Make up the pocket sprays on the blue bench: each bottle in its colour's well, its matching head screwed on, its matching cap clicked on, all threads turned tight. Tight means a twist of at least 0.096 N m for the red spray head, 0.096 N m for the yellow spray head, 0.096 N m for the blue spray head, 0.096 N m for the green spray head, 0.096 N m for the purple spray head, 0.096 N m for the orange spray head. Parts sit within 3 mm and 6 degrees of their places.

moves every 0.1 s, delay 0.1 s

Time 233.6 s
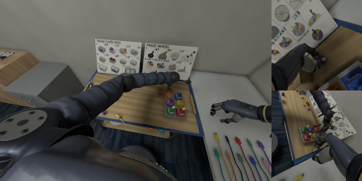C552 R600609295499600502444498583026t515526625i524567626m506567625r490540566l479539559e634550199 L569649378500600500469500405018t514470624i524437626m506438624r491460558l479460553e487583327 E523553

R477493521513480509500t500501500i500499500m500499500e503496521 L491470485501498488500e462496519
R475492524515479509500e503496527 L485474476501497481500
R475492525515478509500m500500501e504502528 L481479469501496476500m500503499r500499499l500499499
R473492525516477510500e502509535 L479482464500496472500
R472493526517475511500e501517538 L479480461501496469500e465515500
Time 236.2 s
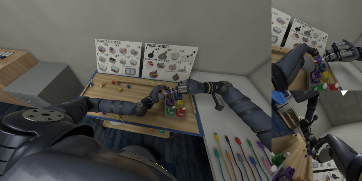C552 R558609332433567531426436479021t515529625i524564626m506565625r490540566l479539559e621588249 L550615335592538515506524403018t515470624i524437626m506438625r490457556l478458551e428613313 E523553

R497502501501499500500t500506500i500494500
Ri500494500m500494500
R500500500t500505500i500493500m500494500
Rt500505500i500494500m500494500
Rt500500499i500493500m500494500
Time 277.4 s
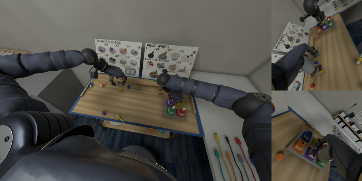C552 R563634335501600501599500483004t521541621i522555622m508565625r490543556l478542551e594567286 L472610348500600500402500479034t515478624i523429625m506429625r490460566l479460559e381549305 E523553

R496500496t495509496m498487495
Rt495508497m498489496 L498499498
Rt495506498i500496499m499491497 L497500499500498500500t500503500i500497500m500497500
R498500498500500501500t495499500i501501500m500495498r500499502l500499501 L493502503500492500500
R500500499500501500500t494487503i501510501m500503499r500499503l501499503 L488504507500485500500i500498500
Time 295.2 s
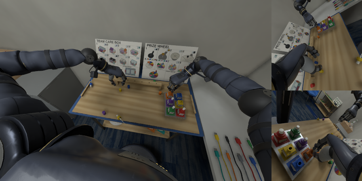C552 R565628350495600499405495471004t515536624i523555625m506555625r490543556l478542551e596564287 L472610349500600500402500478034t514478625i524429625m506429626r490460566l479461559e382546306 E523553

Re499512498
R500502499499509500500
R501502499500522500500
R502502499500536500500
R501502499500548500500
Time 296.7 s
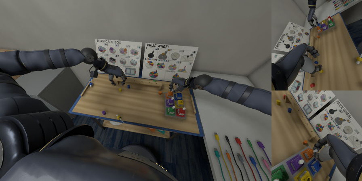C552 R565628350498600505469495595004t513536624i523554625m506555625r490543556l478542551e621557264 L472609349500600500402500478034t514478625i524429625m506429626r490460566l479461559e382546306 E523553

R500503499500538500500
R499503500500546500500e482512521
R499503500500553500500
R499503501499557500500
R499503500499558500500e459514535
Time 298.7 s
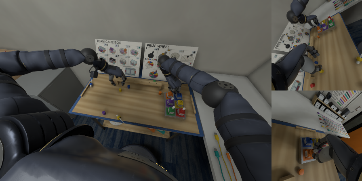C552 R564629350504600497574495433017t514529624i524561625m506562625r490542556l478542552e570565296 L472610349500600500402500478034t514478625i524429625m506429626r490460566l479461559e381546306 E523553

Ri500506500m500505500r500499504l501498506
Rl501499504
R501500500500495500500r500498503l501500503
R501501500499483501500r500498503l500500502
R501501500499468502500r500499503
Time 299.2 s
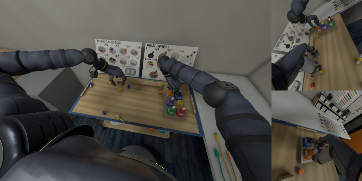C552 R565629350504600497578495437030t515525624i524570625m506570625r490540562l478540557e571565296 L472610349500600500402500478034t514478625i524429625m506429626r490460566l479461559e381546306 E523553

R501502500500453502500e537484491
R501502499500444502500r500501501l501500501
R501503498499440502500r500501501
R500502499499440502500r500501501e543482479
R500503499500440502500r500500501 Le501498501
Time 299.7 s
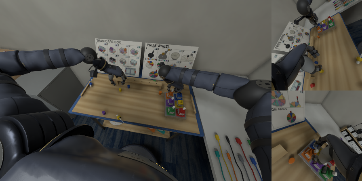C552 R565630350502600499597498525030t515525624i524570625m506570625r490540565l479540559e590558290 L472609349500600500402500478034t514478625i524429625m506429626r490460566l479461559e381546306 E523553

R499503499500439503500e543486472
R500504499500439502500
R500502500501442502500e535490469
R500502499501447502500
R500502500500452501500e517487481
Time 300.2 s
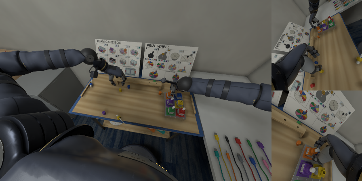C552 R564632350500600499522501597030t515525624i524570625m506570625r490540566l479540559e611552276 L472610349500600500402500478034t514478625i524429625m506429626r490460566l479461559e381547306 E523553

R501502501500461501500e505482493
R501501502501471501500e498480500
R500499502501477501500
R500501500500479500500
R501500501500480500500e501505500
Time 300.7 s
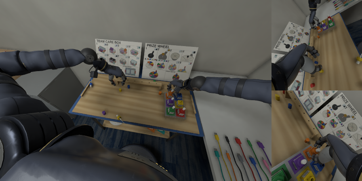C552 R564633350500600500462500593030t515525624i524570625m506570625r490540566l479540559e614543272 L472610349500600500402500478034t514478625i524429625m506429626r490460566l479461559e381546306 E523553

R501501502500479500500e509526494
R501501500500476500500e514543489
R501500499500472500500e510549488
R501500499500471500500e502546494
R500500500501470501500e494539501
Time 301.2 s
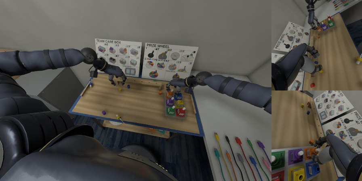C552 R564632350500600500427500568030t515525624i524570625m506570625r490540566l479540559e617556269 L472609349500600500402500478034t514478625i524429625m506429626r490460566l479461559e381547306 E523553

R499501501501462500500e482542510
R500500501500452499500e469534522
R500501499500451500500
R499500500500458500500t500501500
R499500500500473500500t500505500i500496500m500496500
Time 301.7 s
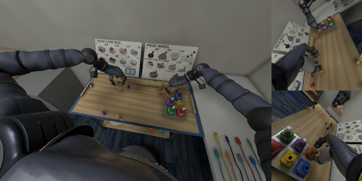C552 R565633350499600500400499499030t515525624i524570625m506570625r490540566l479540559e607574276 L472610349500600500402500478034t514478625i524429625m506429626r490460566l479461559e381546306 E523553

R500499500500488499500
Rt500504500i500496500m500496500
R501500500500501499500t500504500i500496500m500496500
R500500501500509500500t501505498i500498499m500498499
R499500501500521500500t501515495i499494498m500494497r500501498l500500498
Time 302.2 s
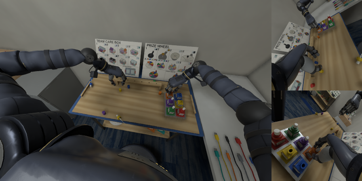C552 R564633350499600500401499484020t515529625i524564625m506565625r490540566l479540559e600574282 L472609349500600500402500478034t514478625i524429625m506429626r490460566l479461559e381546306 E523553

R500501500500534499500t502523492i498491497m500490496r500500497e530500474
R501500499500544500500t503522492i498490497m499489496l500500497
R501500499500547500500t503524491i498488496m499488495r500500497e533487470
R500500499500543501500r500500497l501501498
R500500500501537501500t503524491i498487496m500487495r500500497l501501498
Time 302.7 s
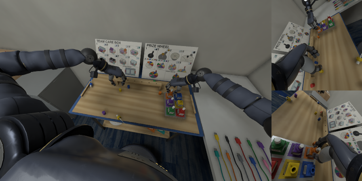C552 R564633350500600499414501551017t515533623i523564625m506564624r490540562l479540556e614572270 L472609349500600500402500479034t514478625i524429625m506429626r490460566l479461559e381546306 E523553

R500500500501533500500r500500497l500501498
R500500500500532500500e507477497
R500500499500533500500t503523492i499489497m500489496r500501497l500500498
R500500499500533500500t503522492i499490497l500501498
R499500500500532500500t503519493i498491497m500490496
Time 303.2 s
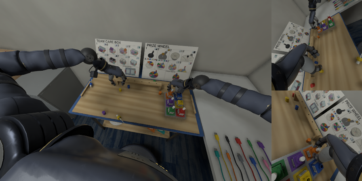C552 R565633350500600500459500591017t515532624i524563625m506564625r491541558l479541553e620563265 L472609349500600500402500478034t514478625i524429625m506429626r490460566l479461559e381546306 E523553

R500500501500537500500t503517494r499501499l500501498
R500500501500544500500t503516495i498492498m499491497
R500500500500550500500t502516495r499502499
R500500500500555500500e473513526
R500500501500559500500i499493498m500492497
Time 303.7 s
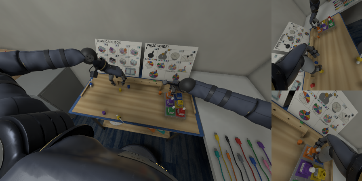C552 R564633350499600500534500594017t515531624i523564625m506564625r490542556l478542551e615569269 L472609349500600500402500478034t514478625i524429625m506429626r490460566l479461559e381546306 E523553

R500500501499561500500t502516495m500493497e457514534
R500501500499562500500
R499501499498562500500t502515495e451510530
R499501498498561500500e453492530
R499500499498561499500t502516495e452485528
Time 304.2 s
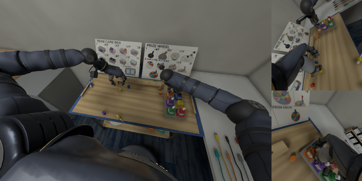C552 R565634350499600501599501512017t515531624i523564625m506564625r490543556l478542551e594576285 L472610349500600500402500478034t514478625i524429625m506429626r490460566l479461559e381546306 E523553

R500499500499558499500t502517494i499492497m500492497
R499500500499548500500t502518494e462497514
R500501498499535501500t501512497i499495499m500495498
R500499499500518500500t500503499i500499500m500499499
Rt500499500i500501500m500501500
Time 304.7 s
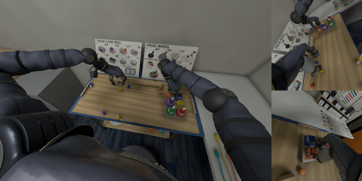C552 R565634350500600500574500433018t515531624i524564625m506564625r490543556l478542551e574572294 L472610349500600500402500478034t514478625i524429625m506429626r490460566l479461559e382546306 E523553

Rt500498500i500502500m500502500
Rt500497500i500504500m500503500
Rt500497500m500503500
Rt500497500m500502500
Rr500500501l500500501
R501500500500498500500t501498500r500498504l500498504
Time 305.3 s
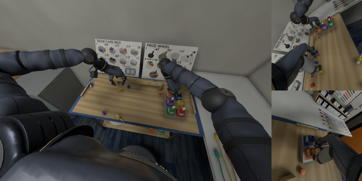C552 R564634350500600500573500432026t514527624i524568625m506568625r490543556l478542551e573572294 L472610349500600500402500478034t514478625i524429625m506429626r490460566l479461559e381546306 E523553

R500500500500487500500i500501500r500499503l500499503e511495497
R500499500500474500500r500498506l500499504
R501499500500459500500m500501500
R501500500500447501500r500500504l501498504e540489487
R501500499500441500500r500500502
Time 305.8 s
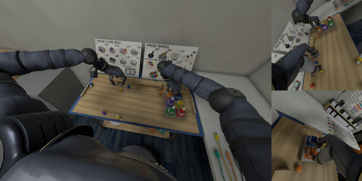C552 R565633350500600500593500462029t515525624i524569625m506569625r490540562l478540555e581570292 L472610349500600500402500478034t514478625i524429625m506429626r490460566l479461559e382546306 E523553

R500499499500439500500r500500502l501499503e544481481
R499500499500439500500r500500502
R500500499500440500500e543482473
R500500499500440501500
R500499500500440501500e537484469
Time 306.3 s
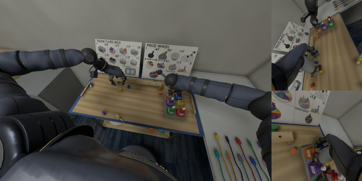C552 R565634350501600500575500566029t515525624i524569625m506569625r490540566l479539559e604561282 L472610349500600500402500478034t514478625i524429625m506429626r490460566l479461559e381546306 E523553

R500499500500442501500
R500499500500445501500e521481479
R500499501501454501500e510478489 Le500497500
R500498502501467501500
R501499501500474501500
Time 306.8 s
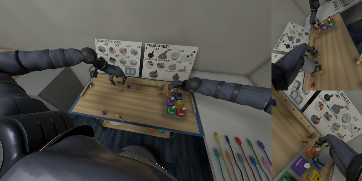C552 R564633349501600500483501599029t515525624i524569625m506569625r490540566l479539559e616551270 L472609349500600500402500478034t514478625i524429625m506429626r490460566l479461559e381546306 E523553

R501499501500476501500
R501499502501476500500
R500500501500475500500e505524495 Le500499500
R500500500500473500500e506541492
R501501500500471500500e501544494
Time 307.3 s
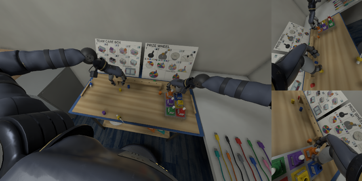C552 R564633350500600500441500581029t515525624i524569625m506569625r490540566l479539559e617552269 L472609349500600500402500478034t514478625i524429625m506429626r490460566l479461559e382546306 E523553

R501500500500471501500e494540499 Le501502500
R500500500500466500500e485540507
R500501500500456499500
R499501500500450500500
R499499501501455501500
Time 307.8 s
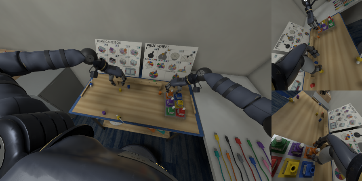C552 R565634350500600500405500532029t515525624i524569625m506569625r490540566l479539559e612573272 L472610349500600500402500478034t514478625i524429625m506429625r490460566l479461559e381547306 E523553

R499499500500466500500t500504500i500496500m500496500
R500499500500482499500
Ri500496500m500496500
Rt500503500i500496500m500496500
R500500500500505499500t500503500
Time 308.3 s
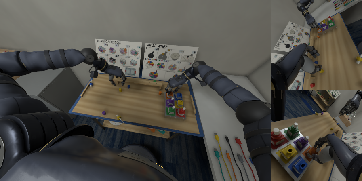C552 R565633350499600500402499482022t515528624i524565625m506566625r490540566l479539559e600573282 L472610349500600500402500478034t514478625i524429625m506429626r490460566l479461559e382547306 E523553

R500501500500517499500t500506498i499498499m500498499
R500501500500529500500t501517495i499494498m500494497r500500497l500501498
R501501500500540500500t503526490i498489496m500489495l501500497
R501500500500547500500t503523492r500500497l501501497e534493468
R500500499501545501500r500500497l501501498
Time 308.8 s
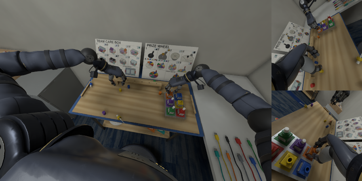C552 R564634350501600500402501521018t515531623i524563625m506564625r490541564l479539558e609575274 L472610349500600500402500479034t514478625i524429625m506429626r490460566l479461559e381547306 E523553

R500500499501538501500t503523491i498488496m499488495l501500498e520486482
R500500500500534500500i498489496r500500497l500500498
R500500500500533500500t503522492l500500498e509478495
R500500500500533501500t503519493i498491497m500490496r500501497l500500498
R500500499500532501500t503521492i498490497m500489495l500501498
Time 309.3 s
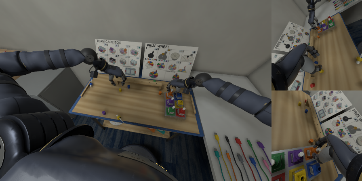C552 R564634350500600500439500579017t515532623i524563624m505564625r490540560l479540554e619566265 L472610349500600500402500478034t514478625i524429625m506429626r490460566l479461559e381547306 E523553

R500500500500532500500r500501498l500501498
R500500500499535500500t502515495i499493498m501492497r500501498
R500500501500542500500t502517494i498491497m501491496l500501499
R500500501500547500500t502520493i498490497m500490496r500501499l500501499e484513516
R500500501500553500500t502521492m500489495r499501499
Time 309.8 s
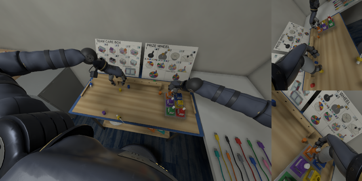C552 R564634350499600500499500600017t515531623i524563625m506564624r490542557l478541551e618568266 L472609349500600500402500478034t514478625i524429625m506429626r490460566l479461559e381547306 E523553

R500500500500558499500t502522492i498489497e467512531
R500501500499561499500
R500500500499562500500 L500500500
R500501500499562500500e452515529
R499501499498561500500t503521493i498490497m499489496e452499530
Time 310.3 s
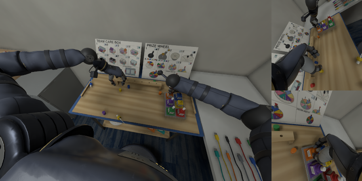C552 R565634350499600501586500551017t515532623i524563625m506564624r489543556l478542551e601576280 L472610349500600500402500478034t514478625i524429625m506429626r490460566l479461559e381547306 E523553

R499501498498561500500e453484530
R500500499499561499500e454488524
R500500500499552500500t502519493i499491496m500490496
R499500499499540501500t501516494i499492497m500491496e469496512
R500500499499524500500t501507498i499497499m500496499
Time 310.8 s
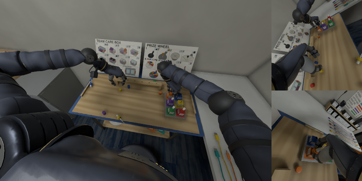C552 R565634350500600501586500449017t516531624i523563625m505564624r489543556l478542551e578574293 L472610349500600500402500478034t514478625i524429625m506429626r490460566l479461559e382547306 E523553

R500499500t500499500i499501501m500501500
R500500499t500499500i500502500m500502500
R500500500t500498500i500503500m500503500
R500500500t500498500i500503500m500503500
R500500500t501498500i500503500
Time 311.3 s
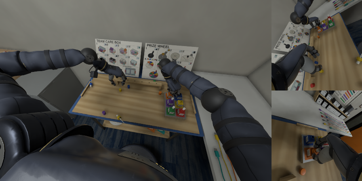C552 R565634350500600500573500432022t515529624i524565625m505566625r489543556l478542551e573572294 L472609349500600500402500478034t514478625i524429625m506429626r490460566l479461559e381547306 E523553

Rm499500500
Rt500498500m501500500r500500503l500499503
R500500500500493500500i500501500m501500500l500498504
R500500500500480500500t499498500r500499503l501497504
R501499500501464500500m500501501r501497504l501499503e529493493
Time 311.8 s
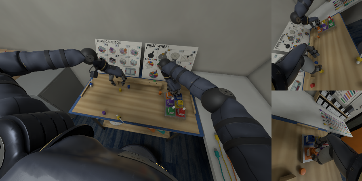C552 R564634350500600500576500435027t516526624i524568625m506568625r489542558l478541553e573572294 L472610349500600500402500478034t514478625i524429625m506429626r490460566l479461559e381547306 E523553

R501499499501450500500t500499501r500499504l500501503
R501499499500442500500r500500502l500501503e543484486
R500500499499440500500r500500502
R500499500500440500500r500500502e543482479
R500500499500440501500
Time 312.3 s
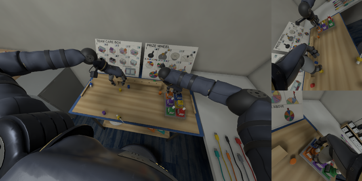C552 R565634350500600500598500519029t515525625i524569625m506569626r490541563l478540558e593566288 L472609349500600500402500479034t514478625i524429625m506429626r490460566l479461559e381547306 E523553

R500500499500440501500r500500502l501499501e542483471
R500500499500439500500
R500499500500441500500e533486470
R500499500500445501500r500500501
R500499500500450501500e515478486
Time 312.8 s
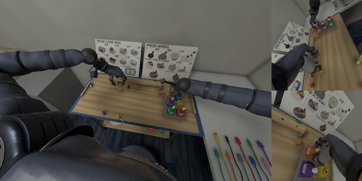C552 R564634350501600499527501596029t515525625i524569625m506569626r490540565l479539559e613558274 L472610349500600500402500478034t514478625i524429625m506429626r490460566l479461559e381547306 E523553

R501499501501461501500
R501498502501471501500e500481499
R500499501500476501500
R501499502500477501500
R501499502500476500500e504516497
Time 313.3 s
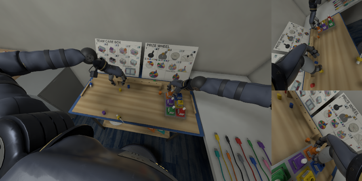C552 R564633349500600500460500592029t515525625i524569625m506569626r490540566l479539559e616548270 L472609349500600500402500478034t514478625i524429625m506429626r490460566l479461559e381547306 E523553

R500500501500473500500e507536491
R500500500500471500500e503544493
R500501499500471501500e497542497
R500499500501469501500e490537503
R500500500501460500500e479536513
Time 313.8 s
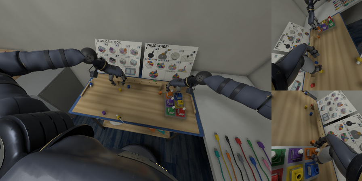C552 R564633350500600500422500562029t515525625i524569625m506569626r490540566l479539559e617564268 L472609349500600500402500478034t514478625i524429625m506429626r490460566l479461559e381547306 E523553

R500501500500451499500
R500501500500453500500
R499499501500461500500t500503500i500499501m500497500
R499499500500476499500t500506500i500496501m500494500
R500499500i500495500
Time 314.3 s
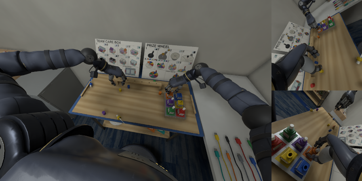C552 R565634350499600500400499491029t515525625i524569625m506569626r490540566l479539559e602574279 L472610349500600500402500478034t514478625i524429625m506429626r490460566l479461559e381547306 E523553

Rt500502499i500498499m500499499
R501501500500501499500t500510497i500495498m500496498r500500499l500500499
R500501501500511500500t501513496i499494498m500494497r500500497l500500497 L500500500
R500501500500524500500l501500497
R500500499500537500500t501514496i499493498m500492497r500500497
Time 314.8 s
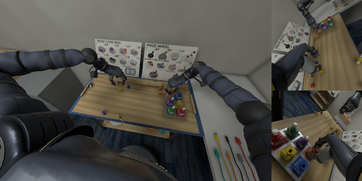C552 R564634350500600500401500489019t515531624i524564625m506565625r490540565l479539558e601574280 L472610349500600500402500479034t514478625i524429625m506429626r490460566l479461559e381547306 E523553

R501500499500545500500t502517495i499492498m500491497r500500497l501501498e535495468
R500500500500546500500t503520493i499491497m499489496l500500498
R500500500501541500500t503522492i498490497m499489496r500500497l500500498e523484480
R500500500501535500500t503524491i498489496m499488495r500500497l500500498
R500500500500533500500t503523492i498489497l500501498e511481492
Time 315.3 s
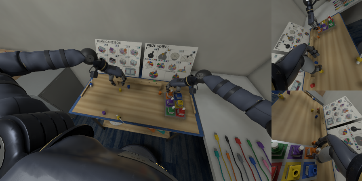C552 R564634350500600500419501559017t515532624i524563625m506564625r490540561l479540554e616571267 L472610349500600500402500478034t514478625i524429625m506429626r490460566l479461559e381547306 E523553

R500500499500533501500t503522492r500501497l500501498
R500500499500533501500t503521492m500489496
R500500500500532500500t503520493i499490497m500490496l500501499
R500500500500533500500t503518494i499491497m501491497r500501499l500501499e497503503
R500500500500539500500t502517495
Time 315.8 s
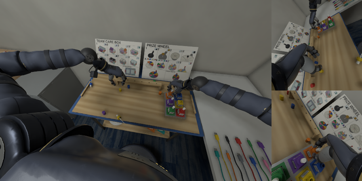C552 R565634350500600500466500594017t515532624i524563625m505564625r490541557l478541552e619565265 L472609349500600500402500478034t514478625i524429625m506429626r490460566l479461559e381547306 E523553

R500500501500545500500t502516495i498492498m500492497r499502499
R500500501500551500500t502515495i498493498e479514521
R500500500500556500500m499493497
R500500501499560499500t502514496e463514532
R499501500499561500500i499493498
